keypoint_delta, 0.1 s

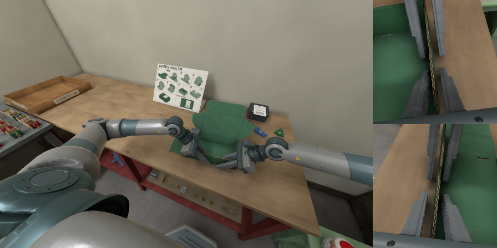R 165 571 318, -63 76 19, 29 0 96, 26. L 110 570 335, 63 76 -19, -30 0 -96, 20. Base. Head 26 43. Camera 592, 0 68 73, 100 0 0

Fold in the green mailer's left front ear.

R499504500507500521494500479 L478449507500499501500499501 B500500500
